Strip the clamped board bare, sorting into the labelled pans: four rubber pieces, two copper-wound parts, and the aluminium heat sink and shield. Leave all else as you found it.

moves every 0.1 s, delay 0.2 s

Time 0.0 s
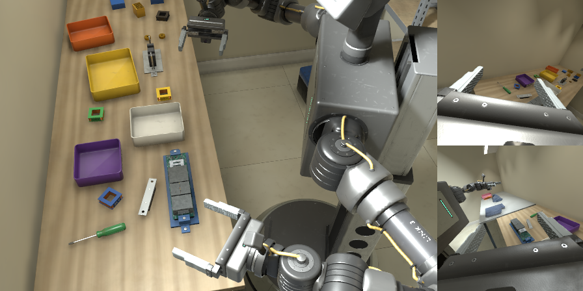C549 R481691506484507401401498515110e545714601 L480680355412507546546501589110e604682310

hold
B500500496
B500500487
B500500473
R500500501 L499500501 B500500459
R501500502 L499500502 B500500447
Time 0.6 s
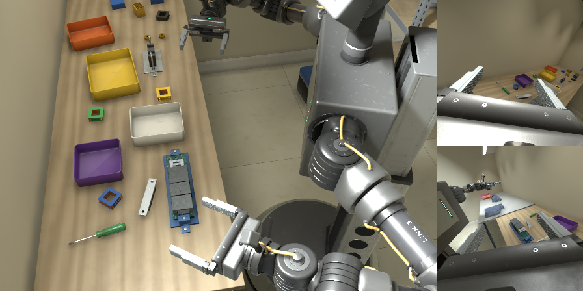C549 R483691510481507402402498519110e550714602 L477681358413507549550501587110e599682310

B500500437
B500500430
L500499501 B500500425
B500500422
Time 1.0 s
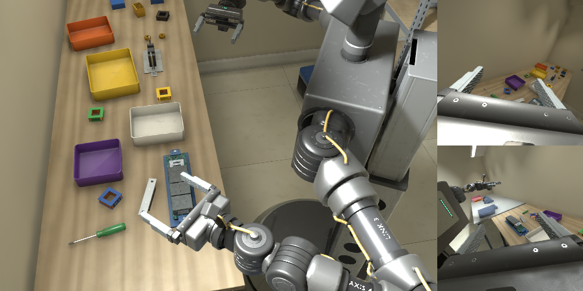C549 R494691528464507407407498536110e577714606 L462681380423507564564501577110e573682310

B500500421
B500500424
B500500429
B500500437
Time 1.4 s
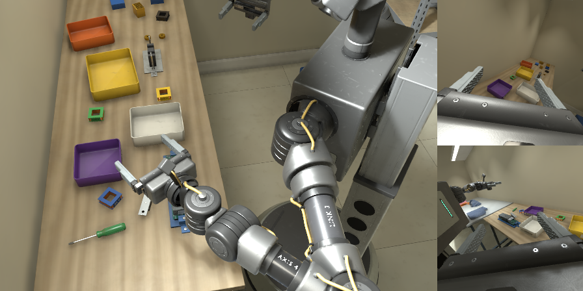C549 R514691547444507417417498556110e612714605 L448680410440507579580501561110e541682317

B500500446
L500500499 B500500457
B500500470
L500500498 B500500484
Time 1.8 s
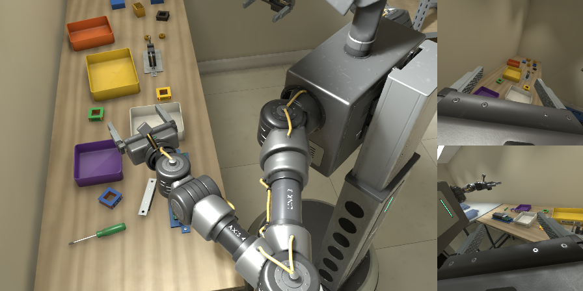C549 R530691558432507427427498568110e636714599 L443680433453507588588501547110e519682326

R498500499 L500500497
hold
hold
hold
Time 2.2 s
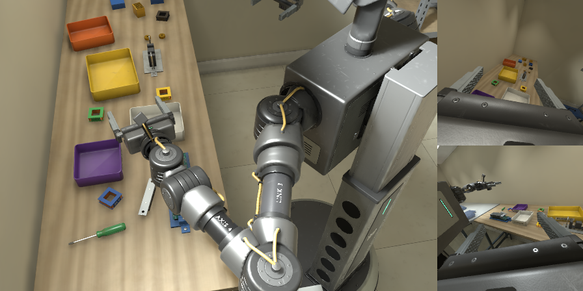C549 R532691559430507429429498571110e640714598 L443680437456507589590501544110e516682328

hold
B501500501
B508500509
B521500525
L498501501 B537501544
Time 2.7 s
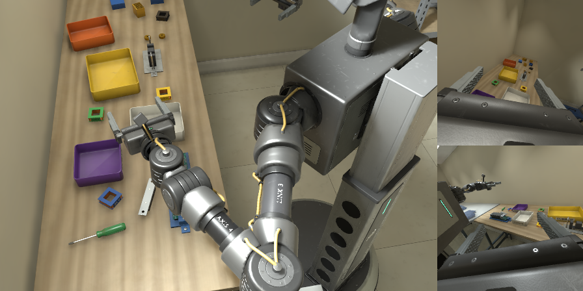C549 R531691559430507429429497570110e638714599 L442680436455507589589501545110e517682328

R495502502 L496502502 B549503558
L496502501 B556503566
B558504567
B555503562
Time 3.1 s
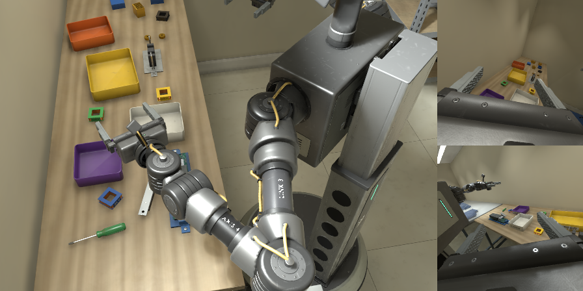C549 R502692562442507419419498558110e601714617 L433680427442507581581501558110e524682332

B547502554
B535501539
B519501524
R504498499 L503499499 B506500511
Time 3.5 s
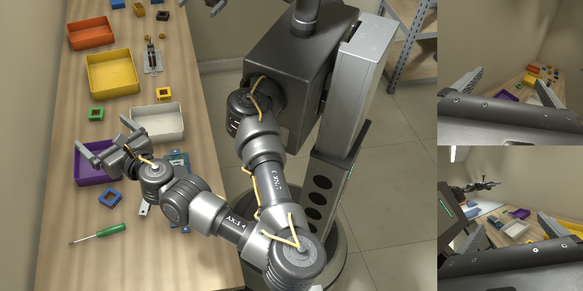C549 R470692561455507411411498545110e561714631 L424681416430507571571501570110e529682337

R505498499 L504498500 B500500511
B499500522
L499500500 B500500536
B500500547
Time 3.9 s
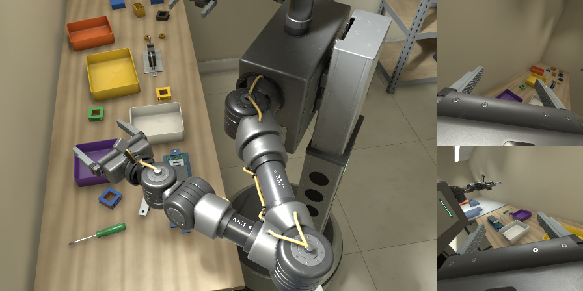C549 R467691558459507409409497541110e553714632 L427680411427507568568501573110e534682336

B500500557
R501499498 L502500498 B500500566
B500500572
R499500499 B500500577
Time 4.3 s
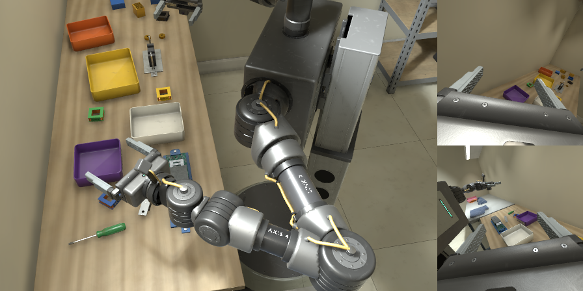C549 R455691542474507404403498526110e529714629 L438680391417507555556501583110e557682334

L500500500 B500500580
B500500581
B500500580
B500500577
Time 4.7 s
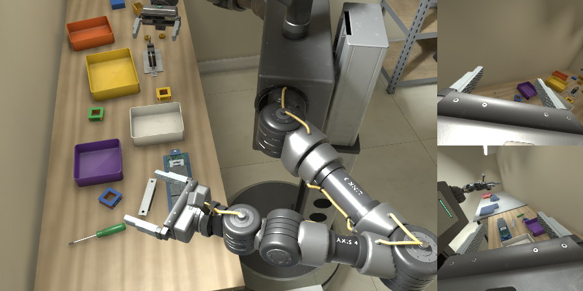C549 R443692517497507400400498503110e495714619 L461680367407507535535501594110e590682339

B500500570
B500500563
R500500501 B500500555
B500500546
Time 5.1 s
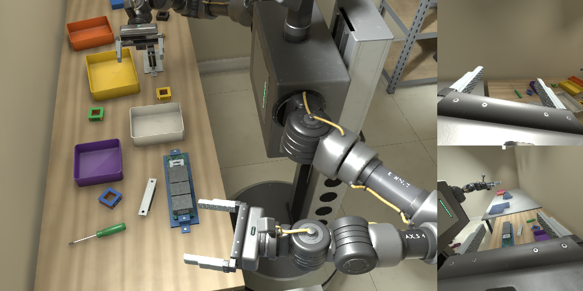C549 R437691493518507402402498482110e467714603 L487680349401507515515501599110e618682349

R500500501 L499500501 B500500534
B500500521
R500500502 B500500509
L498499501
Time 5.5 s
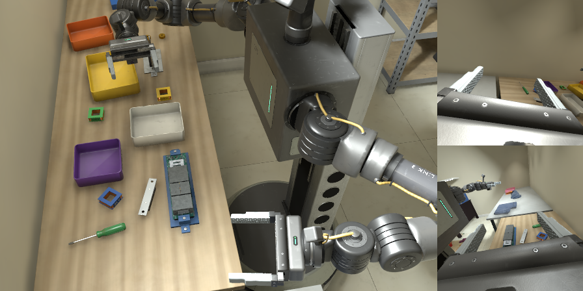C549 R436691480528507404404498472110e454714593 L501681343400507504504501600110e631682356

hold
hold
hold
R500500500
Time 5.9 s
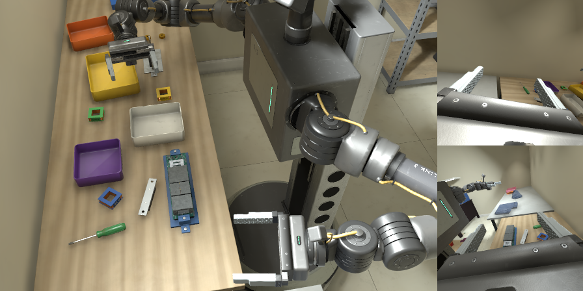C549 R436691480528507404404498472110e454714593 L501680343400507504504501600110e631682356

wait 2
R504508493504501501500
R510517485509501502493
R516527476514502503500
R518532471517502503489
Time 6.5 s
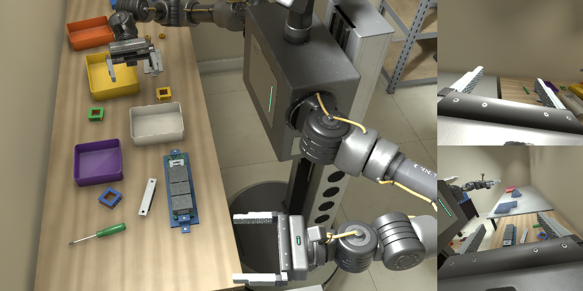C549 R438694478527512405404498472110e453714592 L501680343400507504504501600110e631682356

R519536469519503504500
R520537469520503504496
R520537470520503504500
R521536470520503504495
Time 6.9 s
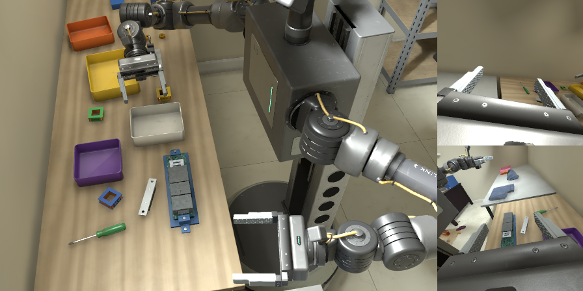C549 R445707467523535409403500475095e446711583 L501680343400507504504501600110e631682356

R521537470520503504500
R520536470520503505496
R520536470520502504500e477479442
R520535471520502504496e479471440
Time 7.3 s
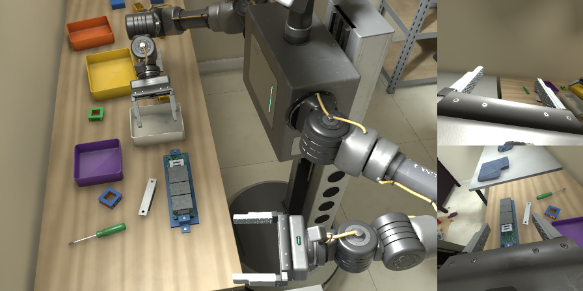C549 R453722455517558421402501479086e437708564 L501680343400507504504501600110e631682356

R520535471519503504500e483464437
R519533473518503504500e487461439
R515527478515502504500e493463445
R511520485512502503500e497470457
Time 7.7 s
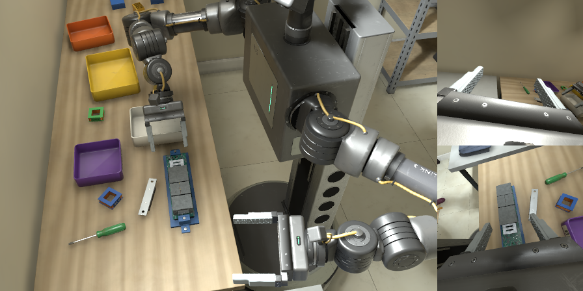C549 R460735444512577437402500482082e430696541 L501680343400507504504501600110e631682356

R506510492e500483475
R503504498502500500497e501493490
R500501501500500500497
hold
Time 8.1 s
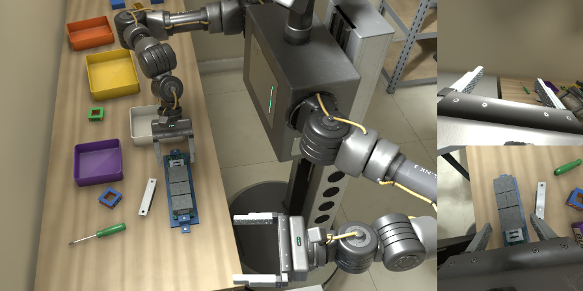C549 R464740440508584446401500484082e429688530 L501680343400507504504501600110e631682356

R500499500500500500500
hold
hold
hold
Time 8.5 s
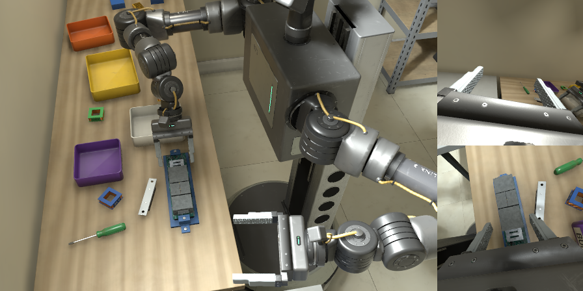C549 R463740440508584446401500484079e429688530 L501680343400507504504501600110e631682356

R500510497
R501519493
R502527489
R502526488
R502522491
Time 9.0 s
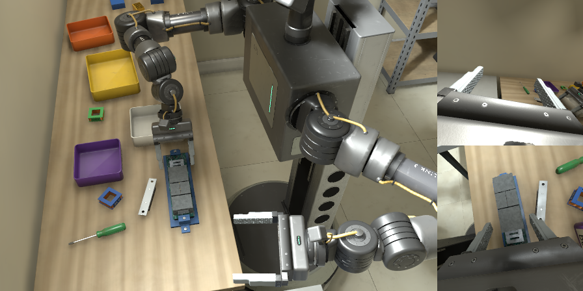C549 R464745438509584446401500484079e430693528 L501680343400507504504501600110e631682356

R501516494500500500460
R500509498500500500460
R500504499500500500460
R500501500500500500460
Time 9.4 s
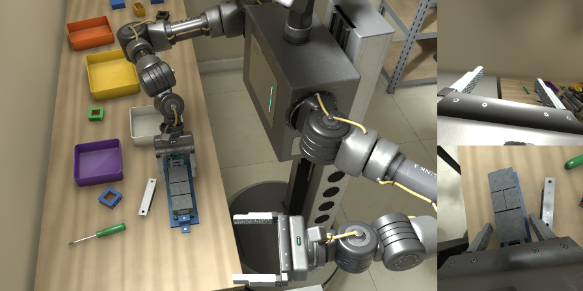C549 R464753435509584446401500484076e431698526 L501680343400507504504501600110e631682356

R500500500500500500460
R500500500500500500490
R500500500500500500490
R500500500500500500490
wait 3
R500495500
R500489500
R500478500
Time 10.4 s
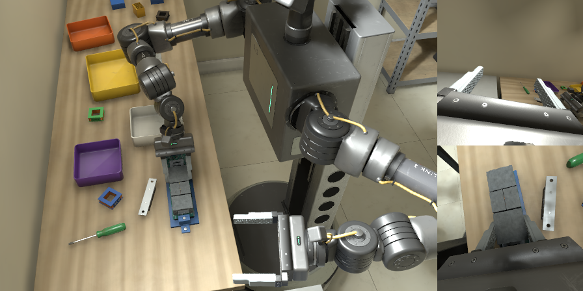C549 R464753435509584446401500484055e431699526 L501680343400507504504501600110e631682356

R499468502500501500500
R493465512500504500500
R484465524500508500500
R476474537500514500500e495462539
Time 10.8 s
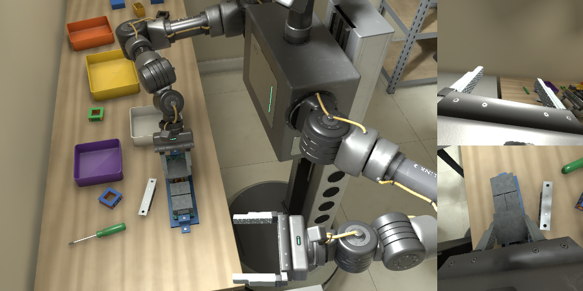C549 R464745435508584446401500485056e430690526 L501680343400507504504501600110e631682356

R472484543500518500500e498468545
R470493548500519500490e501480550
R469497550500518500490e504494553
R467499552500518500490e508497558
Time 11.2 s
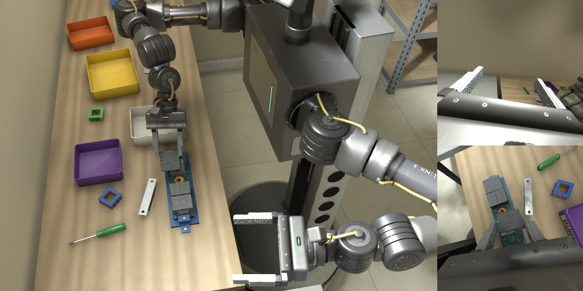C549 R455736449498584445400500503055e429679543 L501680343400507504504501600110e631682356

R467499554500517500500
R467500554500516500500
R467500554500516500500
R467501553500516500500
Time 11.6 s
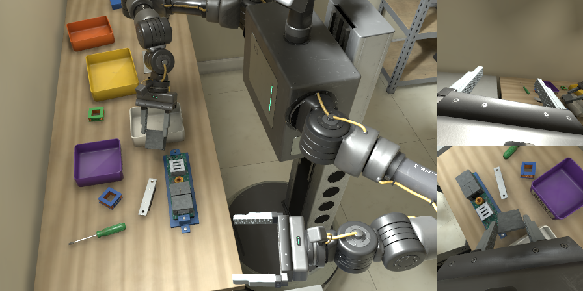C549 R443735469486583447404500526055e433679565 L501680343400507504504501600110e631682356

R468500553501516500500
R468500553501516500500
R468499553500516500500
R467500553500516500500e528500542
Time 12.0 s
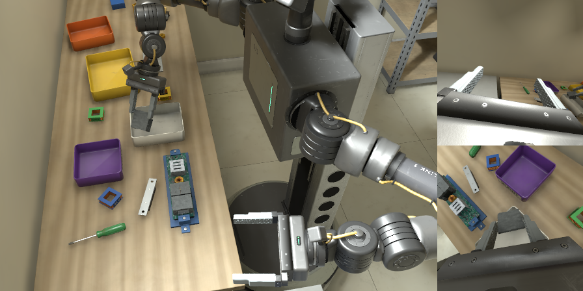C549 R430735489475584451411500546055e441680585 L501680343400507504504501600110e631682356

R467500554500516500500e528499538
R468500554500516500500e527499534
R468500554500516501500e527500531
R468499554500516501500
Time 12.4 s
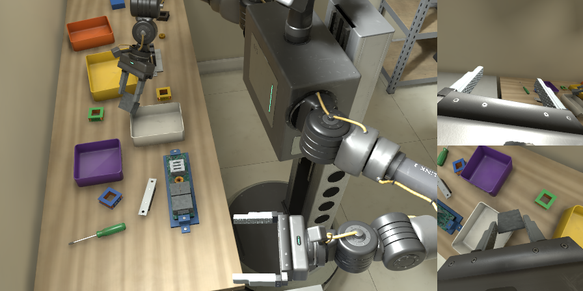C549 R418735510466584458423501564055e452680600 L501680343400507504504501600110e631682356

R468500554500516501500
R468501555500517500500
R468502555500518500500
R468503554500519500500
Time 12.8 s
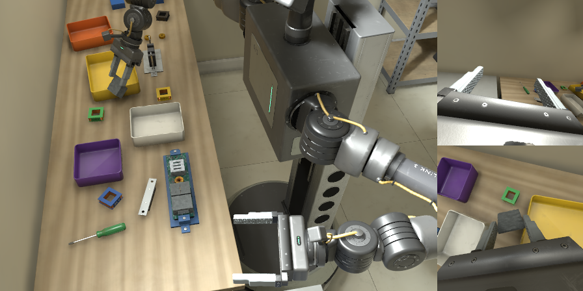C549 R405735530457583465438500578055e462680610 L501680343400507504504501600110e631682356

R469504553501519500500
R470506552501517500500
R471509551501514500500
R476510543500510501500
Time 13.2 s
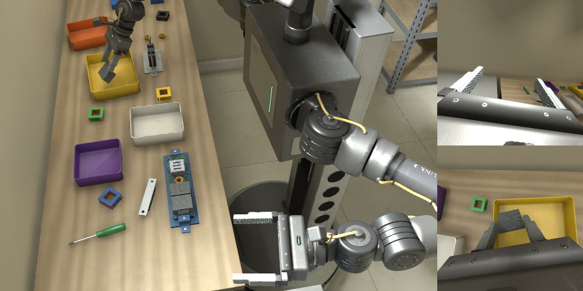C549 R393737551451584477459501591055e466681613 L501680343400507504504501600110e631682356

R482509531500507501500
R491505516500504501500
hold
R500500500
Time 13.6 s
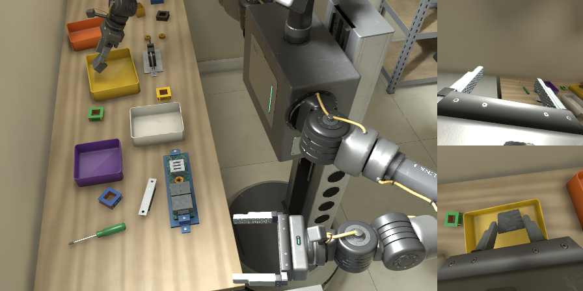C549 R385740566448584483470500596055e469683615 L501680343400507504504501600110e631682356

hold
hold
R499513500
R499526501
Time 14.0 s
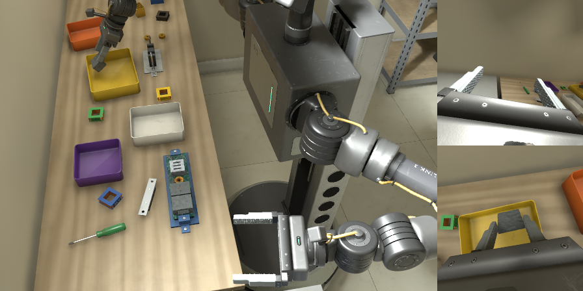C549 R384741566447583484471500596055e469683615 L501680343400507504504501600110e631682356

R499538501
R499538501
R500534502
R498538503501501497513
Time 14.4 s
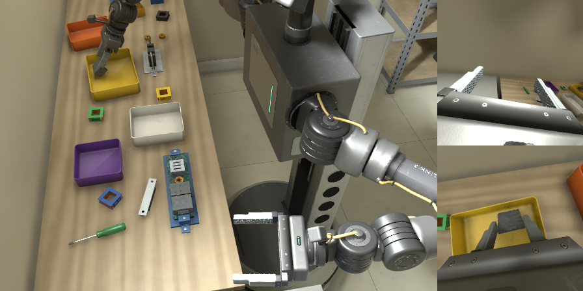C549 R384748566446583483471500596055e469686615 L501680343400507504504501600110e631682356

R494536504
R490532502501500496500
R486526500 L491500502
hold
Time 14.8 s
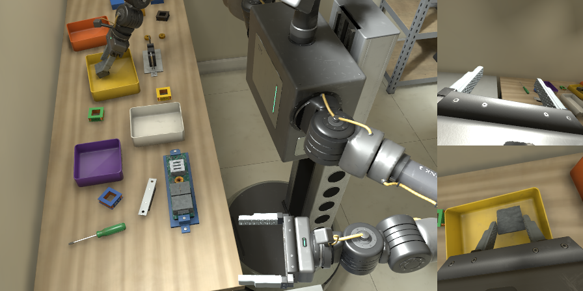C549 R387755567446583484472500596065e469689615 L502680343400506504504501600110e631682356

R505495500 L505499498
hold
hold
hold
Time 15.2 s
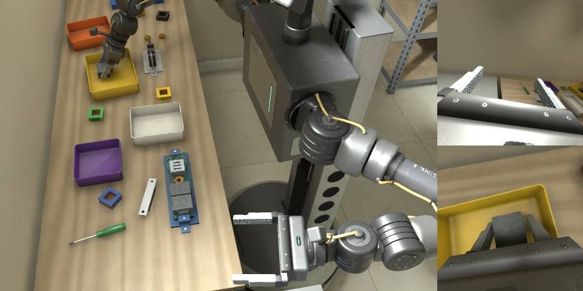C549 R384758566447584484471500596068e468689614 L501680342400507504504501600110e631682356

hold
hold
hold
hold
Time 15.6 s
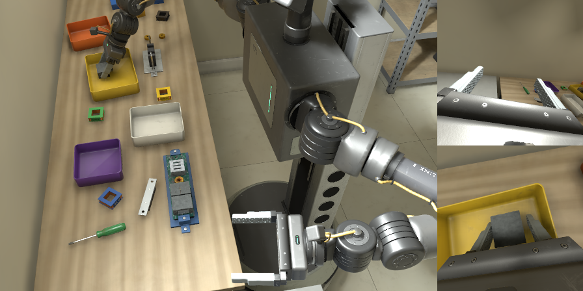C549 R384759567448584484471500596068e468689614 L500680343400507504504501600110e631682355

R499486500
R501470499
R505453491500496501500
R511451481500492500503
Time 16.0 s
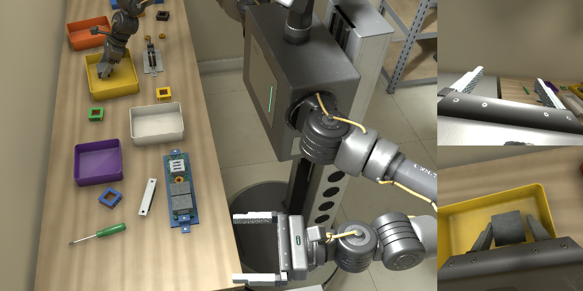C549 R384756567448584484471500596068e468687615 L500680343400507504504501600110e631682355

R518461467500486500500
R524476455500483499500e493490496
R530489447500481499500e492494495
R532494443500481500500e488495491
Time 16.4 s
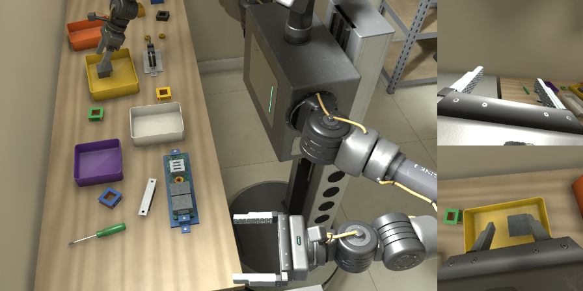C549 R389739558449583478460500592071e468683614 L501680343400507504504501600110e631682355

R533498441500482500500
R533500441500483500500
R533501442500484499503
R533500442500484499500
